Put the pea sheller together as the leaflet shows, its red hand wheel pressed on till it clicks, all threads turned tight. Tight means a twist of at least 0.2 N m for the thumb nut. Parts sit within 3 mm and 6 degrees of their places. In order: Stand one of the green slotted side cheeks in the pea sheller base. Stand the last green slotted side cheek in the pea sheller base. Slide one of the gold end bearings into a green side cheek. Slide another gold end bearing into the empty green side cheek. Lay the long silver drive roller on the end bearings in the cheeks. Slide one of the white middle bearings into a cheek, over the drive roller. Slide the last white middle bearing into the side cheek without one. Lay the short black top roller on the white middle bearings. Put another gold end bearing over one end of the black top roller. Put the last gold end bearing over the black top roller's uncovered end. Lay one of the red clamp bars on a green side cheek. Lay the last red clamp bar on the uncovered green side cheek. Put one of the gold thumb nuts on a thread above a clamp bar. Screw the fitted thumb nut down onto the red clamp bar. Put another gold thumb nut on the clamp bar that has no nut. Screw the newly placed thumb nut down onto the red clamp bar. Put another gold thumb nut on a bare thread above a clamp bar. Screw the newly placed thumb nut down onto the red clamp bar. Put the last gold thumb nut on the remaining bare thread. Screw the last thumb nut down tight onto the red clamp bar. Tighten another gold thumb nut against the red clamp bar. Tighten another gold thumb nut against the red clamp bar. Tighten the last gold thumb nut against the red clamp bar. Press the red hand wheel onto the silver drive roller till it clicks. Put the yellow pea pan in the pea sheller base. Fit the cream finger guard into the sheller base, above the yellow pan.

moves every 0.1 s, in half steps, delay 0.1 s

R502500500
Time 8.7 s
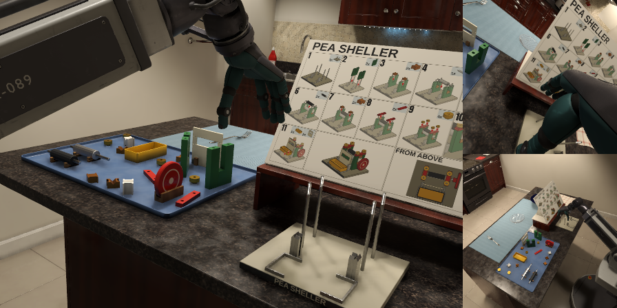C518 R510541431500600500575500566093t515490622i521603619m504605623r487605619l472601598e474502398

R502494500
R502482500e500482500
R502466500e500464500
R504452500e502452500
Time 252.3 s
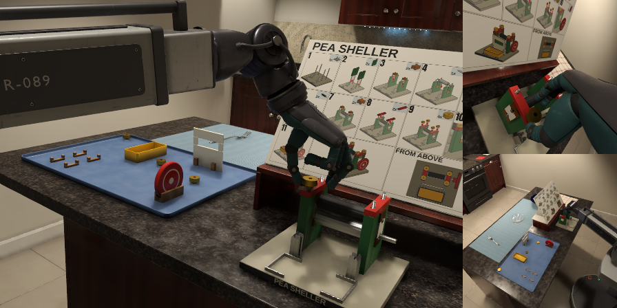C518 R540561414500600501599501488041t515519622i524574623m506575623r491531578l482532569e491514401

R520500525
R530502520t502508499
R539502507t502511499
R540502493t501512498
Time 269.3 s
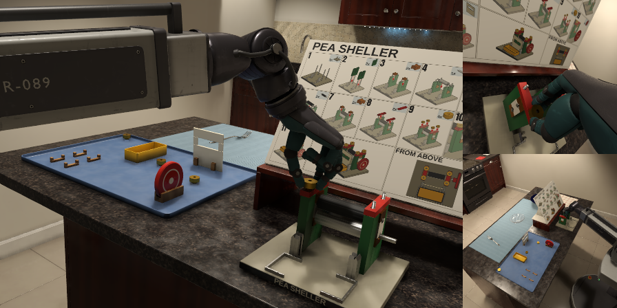C518 R538562415499600501600501503016t513531621i524563623m507563623r492528565l484531556e489515397

R502500502498578500500
R502500502498576502500
R502500502498576502500
R502500502498578502500m501486493
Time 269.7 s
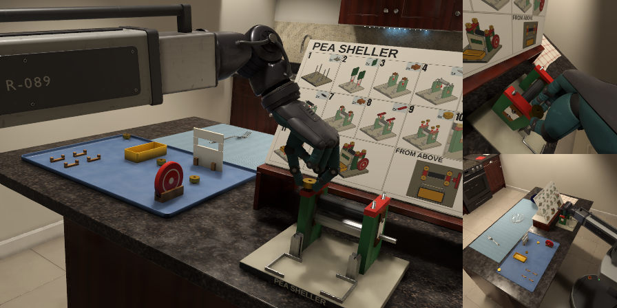C518 R538562415500600502587501451016t512531621i524562623m505562623r492529564l483531556e491515409

R502500502498578502500
R502500500498578502500
R502500500498578502500t513528487m498483493
R502500500498574502500
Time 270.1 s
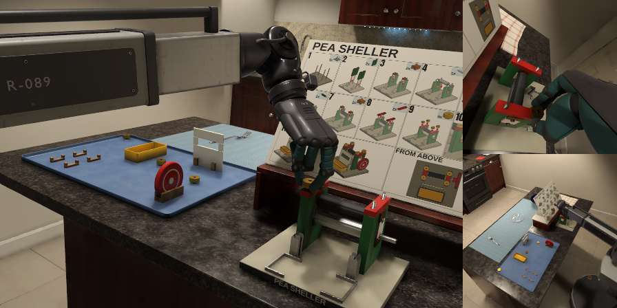C518 R538562415500600501548501413016t509532621i524561623m507563623r492529564l483531556e499515421

R502500500498548502500
Rt515528487m500485493
R502500500t515526488m501487494
R500500500500502502500t510525489i497487496
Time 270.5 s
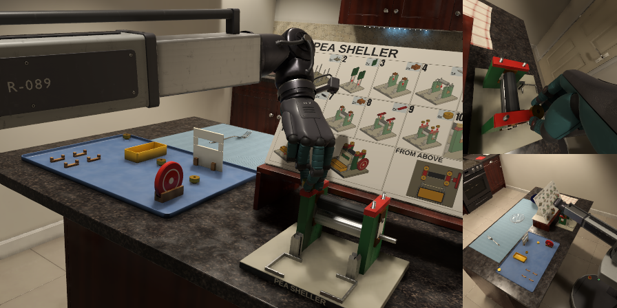C518 R538562415500600500523500403015t515532621i524561623m504562623r492529564l483531556e507515427

hold
Rt505519493i497490498m500490496r500500499
Rt502507498i499497499m500496498
Rt500499500i499500500m499500500r499500500l499500500
Ri500501500m500501500r499500500l500500499
Rt501500500i500501500r500500499l501500500
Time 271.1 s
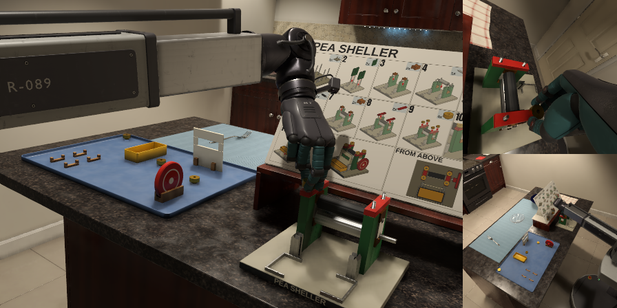C518 R538562415499600500522500403018t516530622i525563623m505563623r492529564l483531556e508515427

Rt501500500i500501500m500501500r501500500l501500500
Rt501498500i500503500m500503500
R502500500t500494499i499507499m500507499r500500503l500501504
Rt499493500i499510499m501508500r499500503l500500505
Rt499495500i499507500m501505500r499501509l499501510
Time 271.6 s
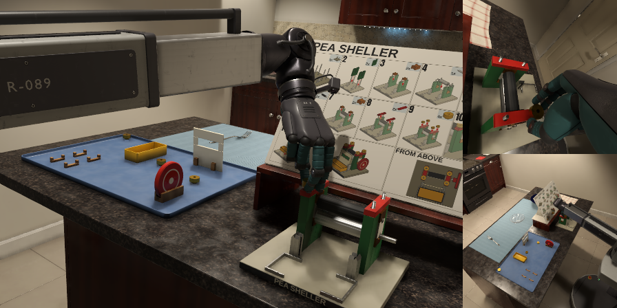C518 R538562415499600500522501402028t516526621i524568623m505569623r493529566l483531558e508515427

Ri500502500m501502500l499500506
Rr499501504l500501508
R502500500500494500500r499501503l500501506
R502500500502458500500r500501503
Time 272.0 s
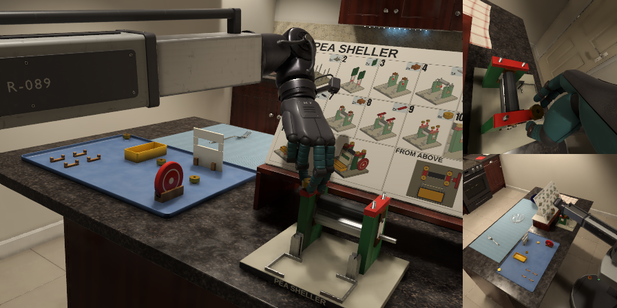C518 R538562415499600500522501403035t515523622i524573623m506572623r492530574l482531566e508515427

R500500500502420500500r500501503
R498500498500398498500t500501500l500501502
R500500500500394498500
R500500500502394498500
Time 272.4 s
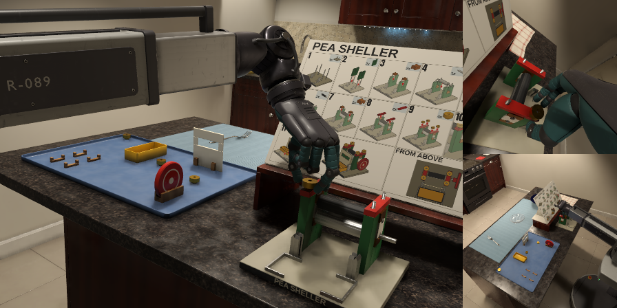C518 R538562415499600500571501430035t515523622i524572623m506572623r491531578l482532570e498515420

R500500500502392498500
R500498500502394498500
R502498500504394498500
R502498498504394498500
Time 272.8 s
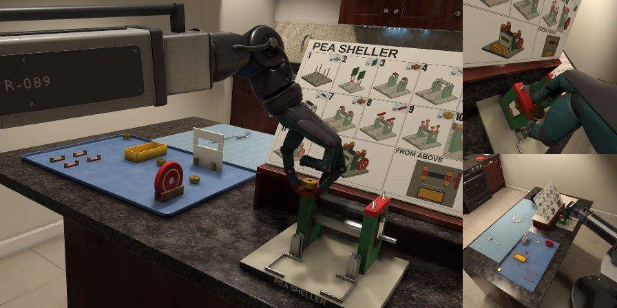C518 R538563416498600500600502499034t516523622i524572623m506572623r491531578l482532570e489515402

R502498498504402498500
R504498500504438498500
R504500500502474498500
hold
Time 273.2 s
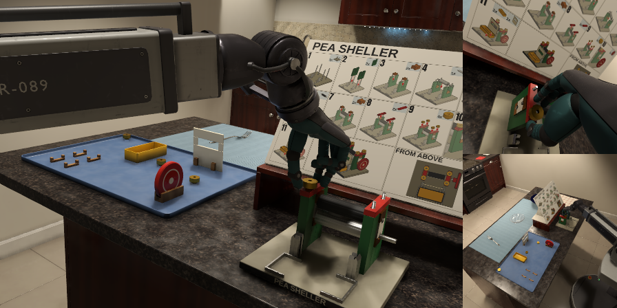C518 R538562415500600500585500552034t516523622i524572623m506572623r491531578l482532570e493515388

hold
Ri500501500m500498500
Rt499504500i500497500m500495500
Rt499508500i499494500m500492500
Rt500510500i499491500m500490500
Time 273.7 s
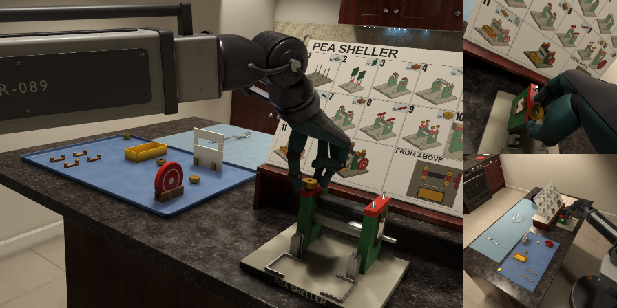C518 R538562415500600500585500553032t515524622i524572623m506570623r491531578l482532570e493515388

Rt500506500i500491500m500495500
Rt500498500i500497500m501500500
R502500502t500501499i500501500m500498499
Rt501513496i499497499m500492497r500499498l501500499
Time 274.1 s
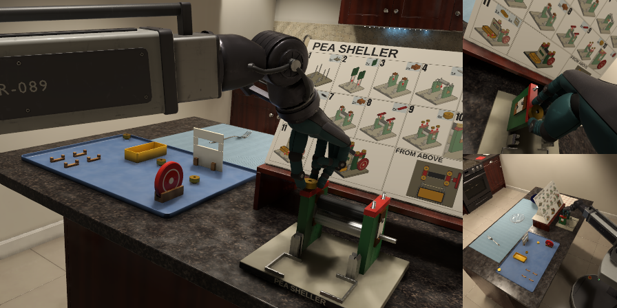C518 R538562415500600500585500553021t515529622i524564623m506564623r491531578l482532570e493515388

Rt503524491i498490497m499487495r500499496l501499496
Rt504531487i498486496m499484493l502499496
R502500500500502500500t504529487r500499496l502499496
R502500500500516500500t503525489i499489497m500486494r500499496l502500496
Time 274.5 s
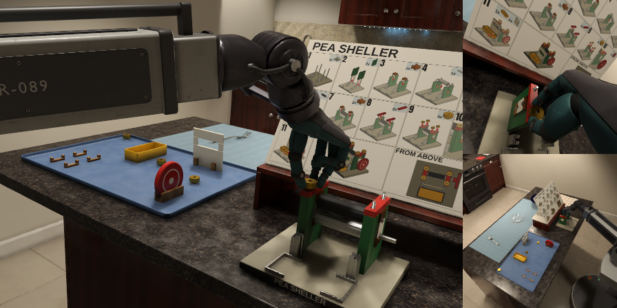C518 R538562415500600500585500553017t515531622i523563622m506563623r492531575l482531567e493515388

R502500500500532500500t502520493i499492498m500488496r500499496l501499496
R502500502500550502500t502520492m500488495r500499496l501499496
R502500502500562502500r500499496l500499496
R502500500500568500500m499486494r500499496
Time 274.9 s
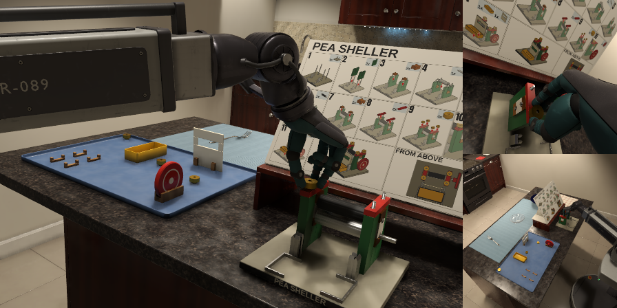C518 R538562415499600501594500534017t513531622i524562622m507564624r492529571l484530562e491515391

R502502500498568500500t508523491i498492498m498484493r500499496l500500498
R502500500498568502500t510525489i498491497m498482492r500500496l500501498
R502500498498570502500t512527488i497489497m498481491r500500496
R502500500500570500500t513527488i497488496
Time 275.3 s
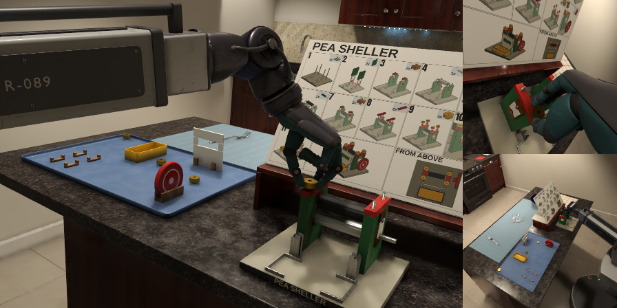C518 R538562416499600501599501486016t509532621i524562623m507564623r492528567l483530558e489515402

R502500502500570500500t514527488m499484492r500500497
R502500504500568502500i497487496m499486494
R502500506498566502500t517527488m499488495
R503500508498542502500t517527487i497485495
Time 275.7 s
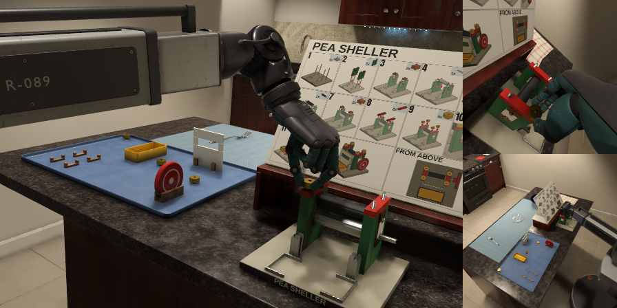C518 R538562414500600501580501441012t507534620i524563622m506558621r492528565l483531557e493515413

R505502510t518526487m500492496
hold
Rt511525489i498484496m500490496
Rt510524489i498485496
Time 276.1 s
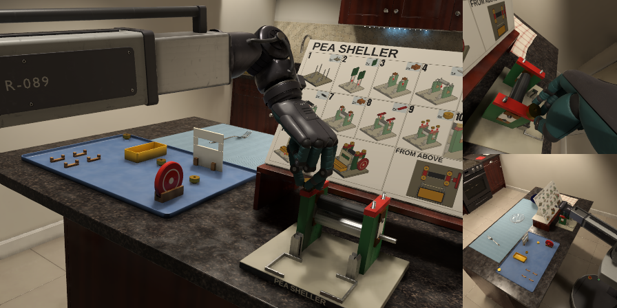C518 R537562414500600500568500427008t507536620i523563622m505555620r492528564l483531557e495515418

Rt510515494i499490498m500497498r500501502l500500502
Rt510497500i500502500m501510501r500499505l500500508
Rt509485502i500510500m501518502r499501509l499501512
Rt509483503i500512500m501519502
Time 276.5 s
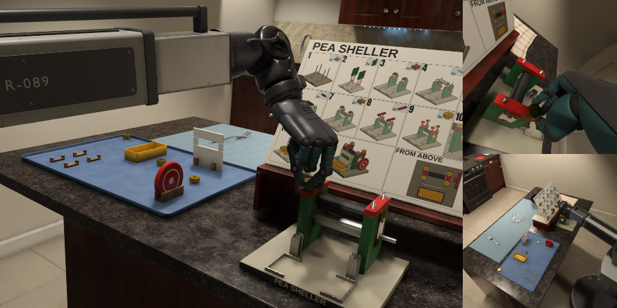C518 R537562414500600500568500426009t506536619i524564623m505557621r492529567l483531559e496515418

Rt509486502m501513501r500501504
R502500500t503494501i500503500m501504500r500501503l501501504
Rt500499500l501501502
Rt499502500r500501502l500501502
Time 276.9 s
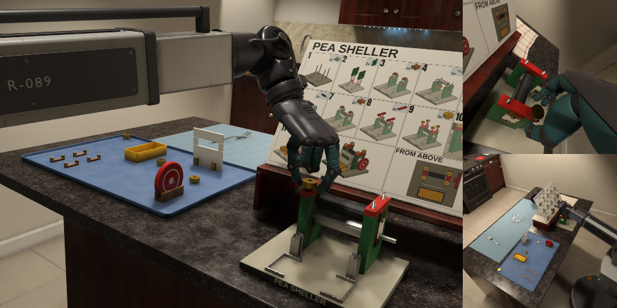C518 R538562416500600500568500427041t517519622i524575623m506576623r492530576l482532568e496515419

Rt499502500m500499500r500501501
hold
hold
R502480502t500499500i500501500m500501500
R499460508
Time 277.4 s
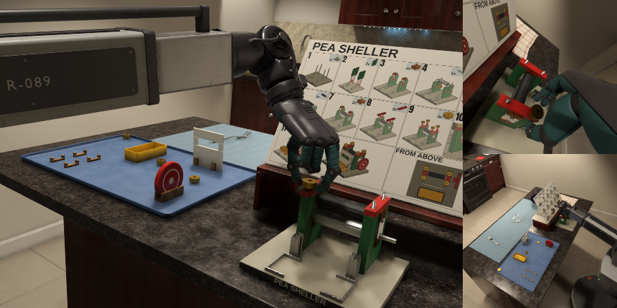C518 R538562415499600500568501427038t515521622i524574623m507574623r492531578l481533570e496515419

R479458538500502500500
R457472570
R443492591500502500500
R439508595500502502500
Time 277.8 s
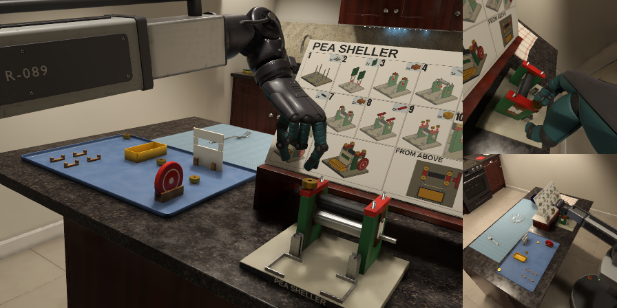C518 R532555425500600500567500426040t515520622i524575623m507575623r492531578l481533570e493509425

R439520597500502502500
R441524597500502502500
R441528597500502502500
R441530595500502502500
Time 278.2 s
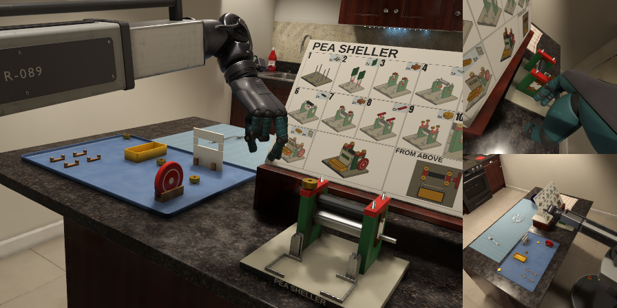C518 R519559445500600500566500425040t515520622i524575623m507575623r492531578l481533570e483511443

R441532593
R441534593500502502500
R441538593
R443540593
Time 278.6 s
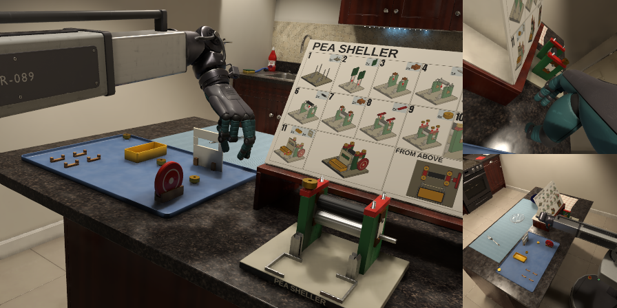C518 R506565465499600499565500424040t515520622i524575623m507575623r492531578l481533570e473517461

R443544591502502502500
R445544589
R446550584500502502500
R450554578
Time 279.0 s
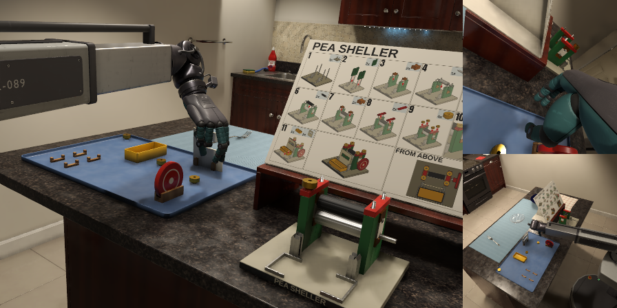C518 R493575484499600499564500423040t515520622i524575623m507575623r492531578l481533570e463524478

R464552555
R479544534
R493524513
hold
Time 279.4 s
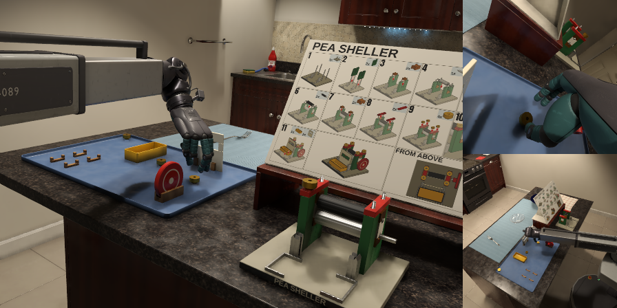C518 R486585494499600499564500423040t515520622i524575623m507575623r492531578l481533570e457533490

hold
hold
R502500500500502500500
R502502500
R502516498502500500500
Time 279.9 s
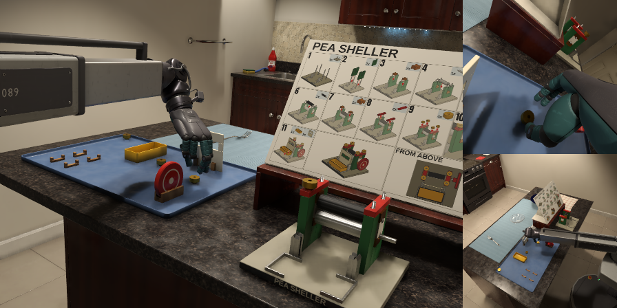C518 R486585494499600499564500423040t515520622i524575623m507575623r492531578l481533570e457534491

R500532496504500502500
R500538498
R502534498
R502520500
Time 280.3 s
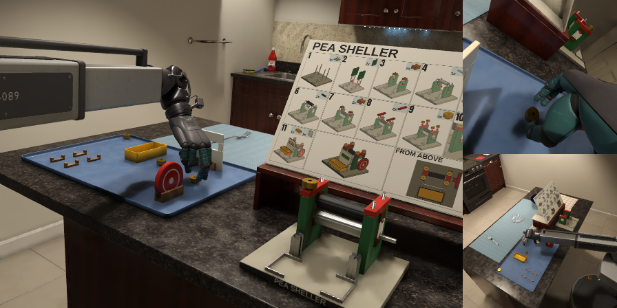C518 R486590494498600501563502422040t515520622i524575623m507575623r492531578l481533570e457538490

hold
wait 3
Rt500502500i500497500m500498500
Rt500506500i500494500m500495500
Rt500509500i500491500m500492500
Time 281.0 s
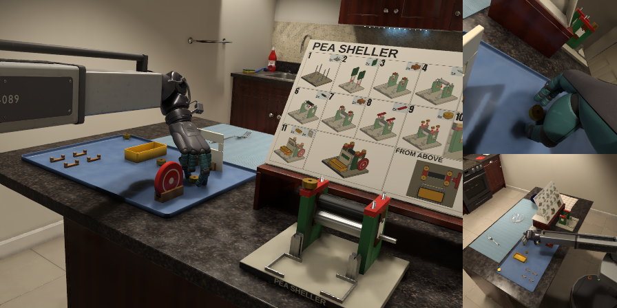C518 R486593494498600501563502423040t515520622i524575623m507575623r492531578l481533570e457540490

Rt500511500i500494500m500490500
Rt500504500i500494500m500495500
Rt500499500i500495500m500495500
Rt500504498i500497499m500498499l501500500
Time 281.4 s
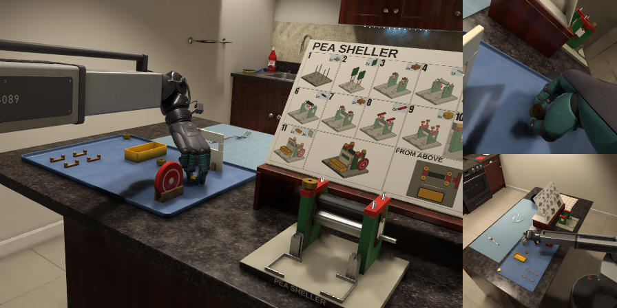C518 R486593494498600501563502423022t515530622i524566623m507566623r492531578l481533570e457540490

Rt501514496i499495499m499495498r500499496l501499498
Rt502522492i499492498m499492497l502499496
Ri499491497m499491496r500499496
Rt502520492i498489497m500488495r500499496l502500496
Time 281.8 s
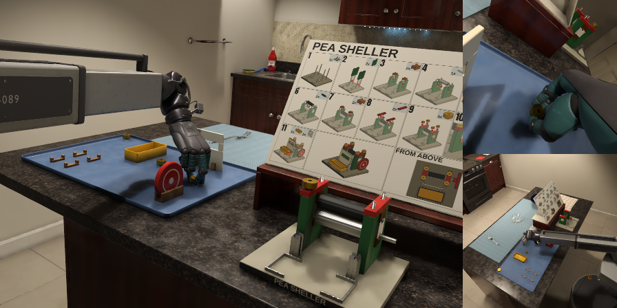C518 R486593494498600501563502423018t515532622i524564623m506565623r492530576l482532568e457540490

Rt502519493r500499496l501499496
Rr500499496l501499496
Rm499489496r500499496l501499496
Rr500499496l501500496
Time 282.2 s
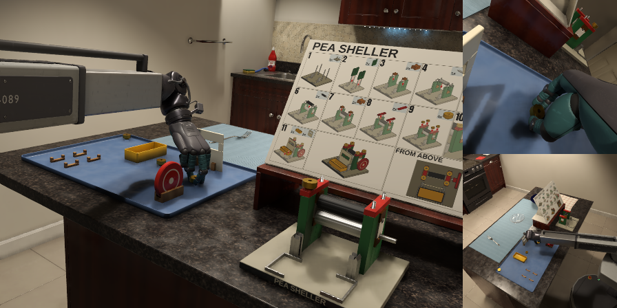C518 R486593494498600501563502423017t515532622i523563623m507565623r492529571l483531563e457540490

Rr500499496l501499502
Rl501500503
hold
Rl501500503
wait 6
R504480496
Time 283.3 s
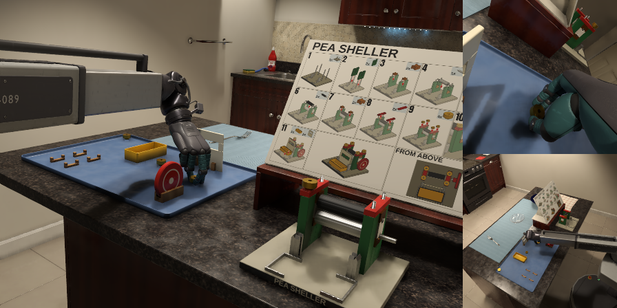C518 R486593494498600501563502423017t515532622i523563623m506564623r492528569l484529562e457540490

R509458489
R524438472
R540430451
R553432434500502500500
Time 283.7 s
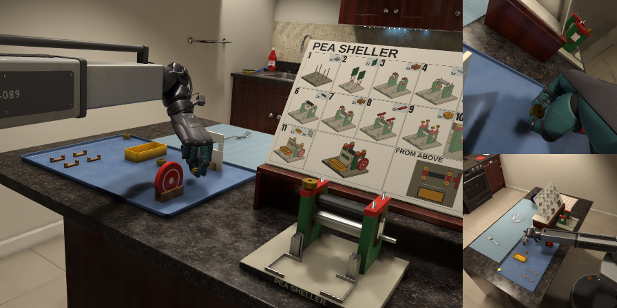C518 R488586492498600501563502423017t515532622i523563623m506564623r492528569l484529562e458534488

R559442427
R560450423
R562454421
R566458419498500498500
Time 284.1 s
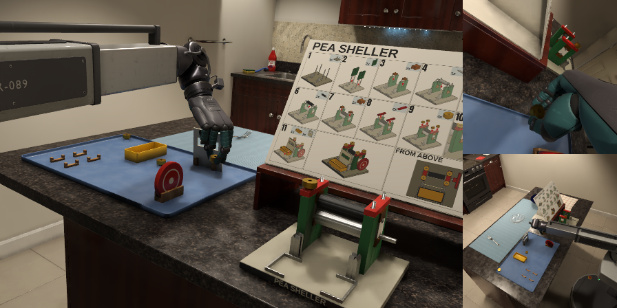C518 R499573477498600501563502422017t515532622i523563623m506564623r492528569l484529562e468523474

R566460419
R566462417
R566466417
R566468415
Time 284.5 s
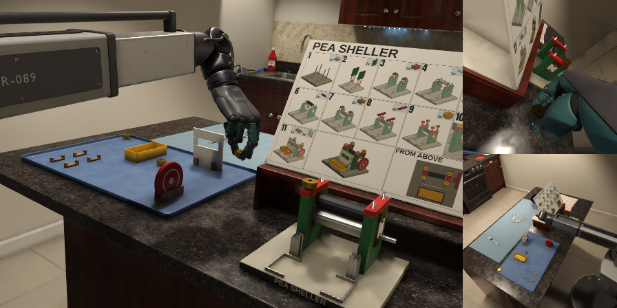C518 R512564460498600501563502422017t515532622i523563623m506564623r492528569l484529562e478516459

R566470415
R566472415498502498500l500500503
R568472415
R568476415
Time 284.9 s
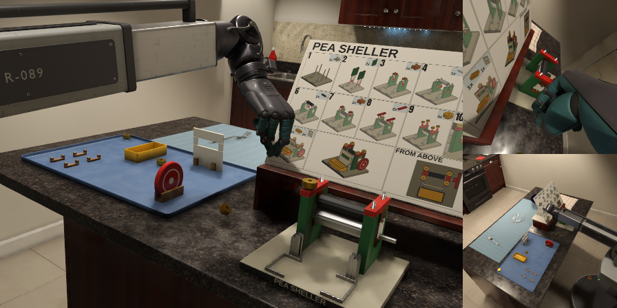C518 R526558443498600500562502422000t517546617i522556621m506555619r492528569l484529562e489511444

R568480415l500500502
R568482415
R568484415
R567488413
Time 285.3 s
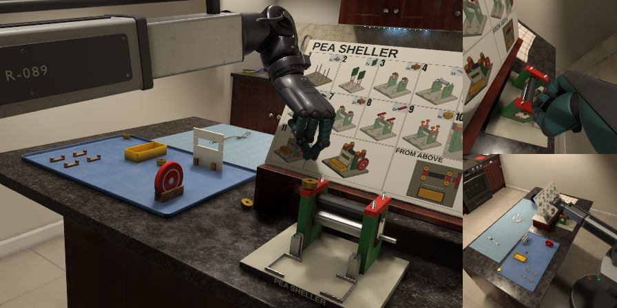C518 R540553425498600500562501422000t517547617i522556621m506555619r492528568l482529563e501507429

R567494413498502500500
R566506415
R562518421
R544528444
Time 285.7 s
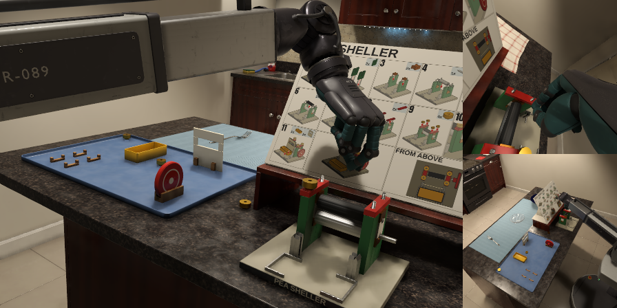C518 R553552407498600500561501421000t517547617i522556621m506555619r492528568l482529563e513506414

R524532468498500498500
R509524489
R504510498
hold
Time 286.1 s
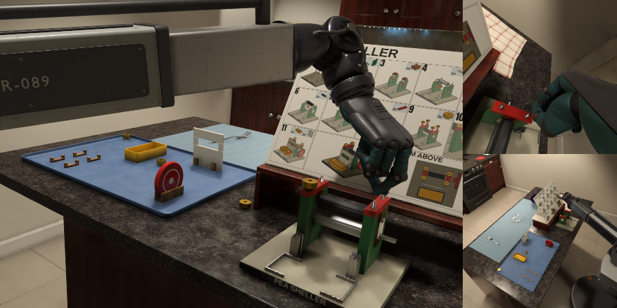C518 R560558398498600499562500421000t517547617i522556621m506555619r492528568l482529563e518511408

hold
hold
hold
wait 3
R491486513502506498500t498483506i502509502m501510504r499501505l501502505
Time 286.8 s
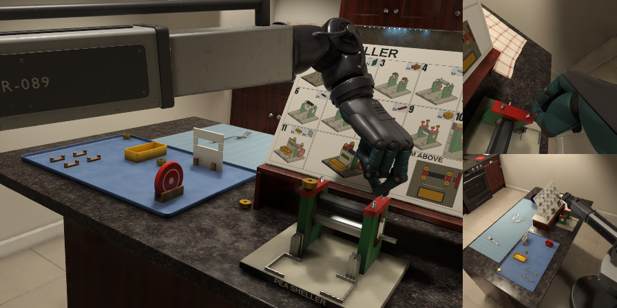C518 R560558399499600499561500421000t517547617i522556621m506555619r492528568l482529563e518511408

R480474530504512498500t498480506i502512502m501514504
R460476557504516496500t499478504i501514501m501516503r499501504
R446488580504520496500t500485501i500512500m500512501r500501503l501501502
R437500593504522494500t500491500r500501503l501501502
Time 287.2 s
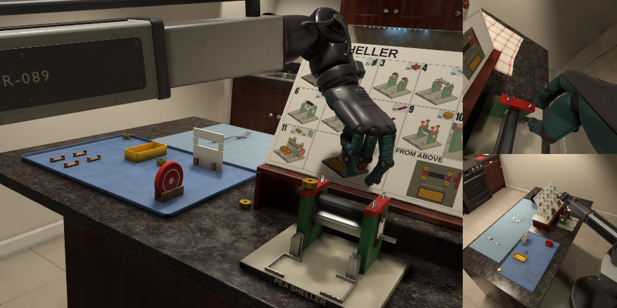C518 R554554407501600501554500416028t515527622i524569623m507570623r492529573l482530568e515508413

R437506597504520496500r500501503
R437512595504518496500l501501501
R437518595504520496500m500501500r499501502l500501501
R435522595504520496500
